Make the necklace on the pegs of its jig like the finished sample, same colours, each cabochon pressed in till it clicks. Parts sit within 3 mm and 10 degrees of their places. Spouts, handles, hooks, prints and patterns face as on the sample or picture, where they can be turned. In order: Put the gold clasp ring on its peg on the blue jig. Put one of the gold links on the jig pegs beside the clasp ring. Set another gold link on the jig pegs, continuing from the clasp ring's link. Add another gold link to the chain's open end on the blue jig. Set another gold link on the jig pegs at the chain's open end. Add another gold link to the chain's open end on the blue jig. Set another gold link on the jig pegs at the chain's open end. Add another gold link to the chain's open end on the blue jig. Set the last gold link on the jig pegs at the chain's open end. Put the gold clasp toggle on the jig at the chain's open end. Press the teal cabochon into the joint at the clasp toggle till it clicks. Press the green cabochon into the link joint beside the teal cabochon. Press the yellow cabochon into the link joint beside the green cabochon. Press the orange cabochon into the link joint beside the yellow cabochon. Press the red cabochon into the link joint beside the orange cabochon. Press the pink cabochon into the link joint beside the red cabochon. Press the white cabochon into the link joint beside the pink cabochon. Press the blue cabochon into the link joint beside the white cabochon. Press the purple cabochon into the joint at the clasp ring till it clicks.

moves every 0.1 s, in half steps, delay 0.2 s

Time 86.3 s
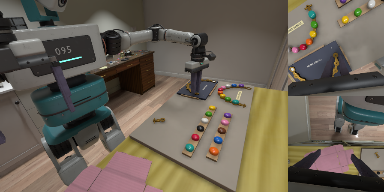C528 R437546315500600500572500569128e381496268 L565590422500600500414500448020e518515480

L491480489500512500500
L473490476500530502500
L450496457500554502500
L431500442500574500500
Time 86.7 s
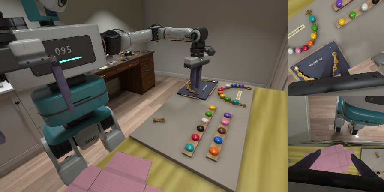C528 R437546315500600500572500569128e381496268 L562585419500600500409500458020e518515480

L420500433500586500500
L414500429500592500500
L414502427500592502500
L414502427500592502500
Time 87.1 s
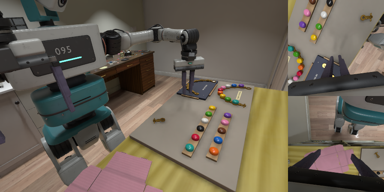C528 R437546315500600500572500569128e381496268 L545585405501600500402501521020e521517476

L414500427500594502500e539516444
L414500425500594502500e542514430
L414500425500594500500e543514418
L416502429500590502500e537522410
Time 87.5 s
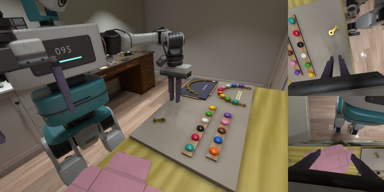C528 R437546315500600500572500569128e381496268 L526585388500600500440500580020e530521463

L424502435500584502500e529522408
L437508448500568502500e520516423
L458512466500544502500
L479512481498522500500
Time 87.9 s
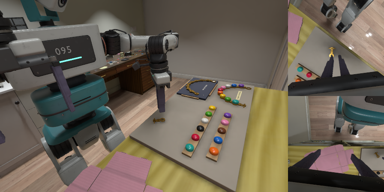C528 R437546315500600500572500569128e381496268 L510586374500600501499499600020e537525444

L492510494498508500500
L498508500
hold
hold
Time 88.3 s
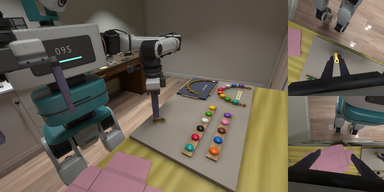C528 R437546315500600500572500569128e381496268 L507589372500600500510500600020e538527440

hold
L500510500
L500520500
L500526500
L500526500
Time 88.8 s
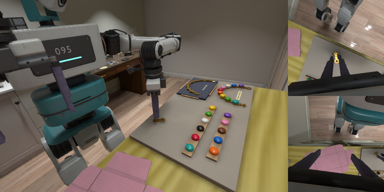C528 R437546315500600500572500569128e381496268 L507590372500600500509500600020e537528441

L498520500
L498514500500498500480
hold
L500502500500500500500
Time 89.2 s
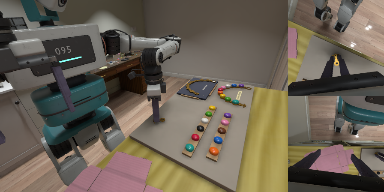C528 R437546315500600500572500569128e381496268 L507595372500600500509500600020e537529441

hold
L500498500
L500488500
L502478502
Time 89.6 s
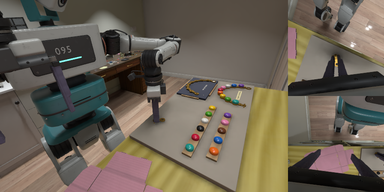C528 R437546315500600500572500569128e381496268 L507596372500600500509500600012e537530441

L502466502
L502460502500496500500
L512466507500486500500
L525476515500472500500
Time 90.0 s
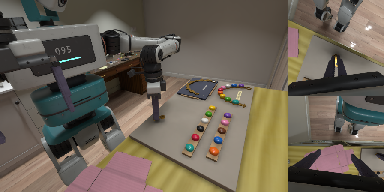C528 R437546315500600500572500569128e381496268 L507590372500600500508500600010e537527441

L542488529500452500500
L558496539500434500500
L571500548500420500500
L579500553500412500500
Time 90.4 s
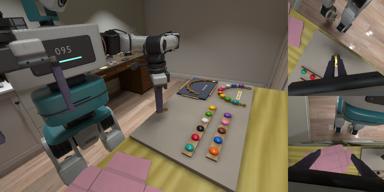C528 R437546315500600500572500569128e381496268 L514585377500600500480500598010e535524451

L583502555500408500500
L583500555500406500500
L583500555500406498500
L583500555502408498500
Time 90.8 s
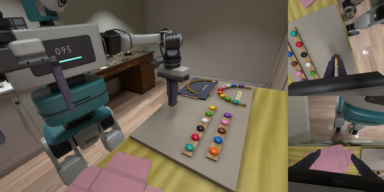C528 R437546315500600500572500569128e381496268 L532585389500600500422500563010e529521465

L583500555502408500500
L583500555500406500500
L583500555500406498500
L579500553500410498500
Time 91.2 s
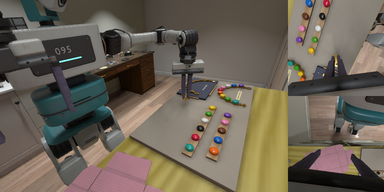C528 R437546315500600500572500569128e381496268 L550585401499600500400499496010e525519472

L571502546500420498500
L562506540502432498500
L542512529502452498500
L525516517500472498500
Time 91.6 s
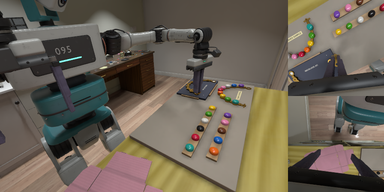C528 R437546315500600500572500569128e381496268 L567586412499600499423499436010e524518473

L512516509500486498500
L504514502
hold
L500504498
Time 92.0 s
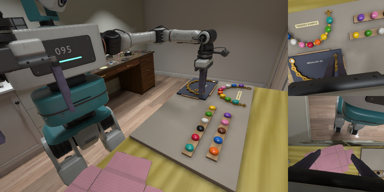C528 R437546315500600500572500569128e381496268 L572589415500600500438500422010e524519473

hold
hold
hold
L500504500
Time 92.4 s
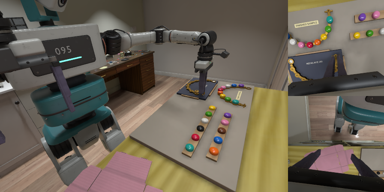C528 R437546315500600500572500569128e381496268 L572590415500600500437500422010e524519473

L500508498500498500500
L500510498
L500508500
L500506500
L500506500
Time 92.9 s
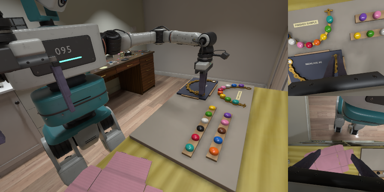C528 R437546315500600500572500569128e381496268 L572592415500600500438500421010e524519473

L500506500
L500506500
hold
hold
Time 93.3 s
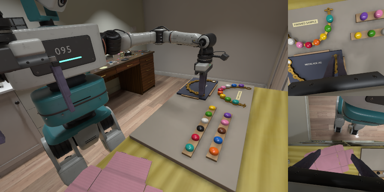C528 R437546315500600500572500569128e381496268 L572593415500600500438500421010e524519473

L500502500500500500528
hold
hold
hold
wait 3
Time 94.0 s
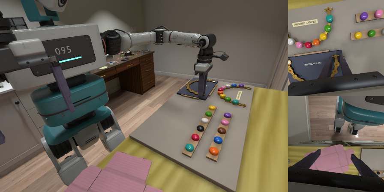C528 R437546315500600500572500569128e381496268 L572593415500600500438500421038e524519473

hold
L500496500
L500486500
L500476500
L500468500
L498472494
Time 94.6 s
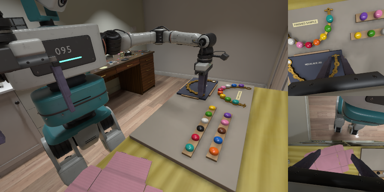C528 R437546315500600500572500569128e381496268 L572591415501600500438500421038e524519473

L493482484
L480490459500502502500
L464496428500504502500e524508467
L452500401500506500500e533508450
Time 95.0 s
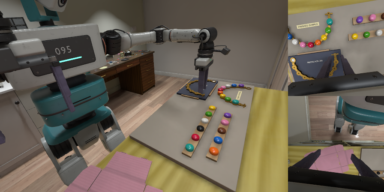C528 R437546315500600500572500569128e381496268 L571586412500600500438500421038e525519471

L443500384500506500500
L439500378500506500500
L439500376500506500500
L437500374500506500500
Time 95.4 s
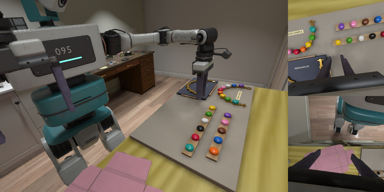C528 R437546315500600500572500569128e381496268 L559585390500600500435500424038e533522457

L439500374
L439500376498504500500
L439500376498506500500
L441502380500506500500e497504382
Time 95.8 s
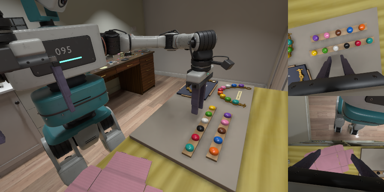C528 R437546315500600500572500569128e381496268 L546585362500600501432501427038e539526433

L444502387500506500500e489500387
L455504407498506500500e485500413
L469508440
L486508469
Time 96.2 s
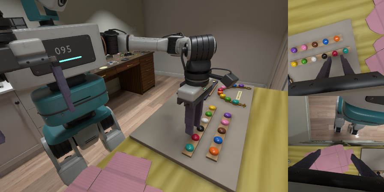C528 R437546315500600500572500569128e381496268 L533586336500600501429501430038e537527408

L495508490
hold
L500502500
hold
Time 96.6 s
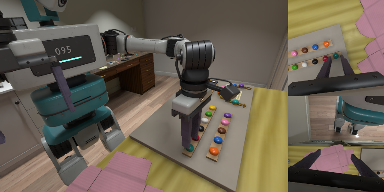C528 R437546315500600500572500569128e381496268 L530587330500600500428500430038e536527405

hold
L502510500
L502522500
L500528500
L500526500
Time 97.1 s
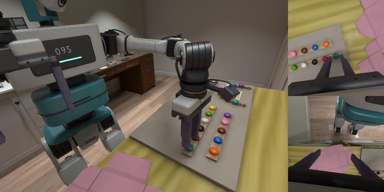C528 R437546315500600500572500569128e381496268 L530589330500600500428500430038e535528405

L500520500
L500512500500500500462
L500506500
hold
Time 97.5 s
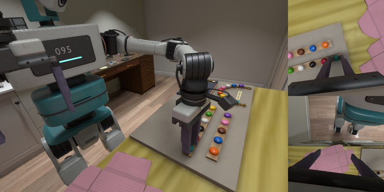C528 R437546315500600500572500569128e381496268 L530594330500600500428500430038e535530405

hold
hold
hold
L500498500
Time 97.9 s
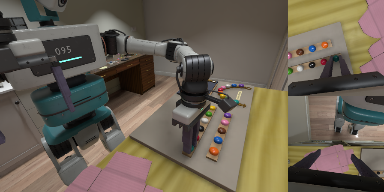C528 R437546315500600500572500569128e381496268 L530595330500600500428500430023e535530405

L500490500
L500478500
L500468502
L502462506
L509468519
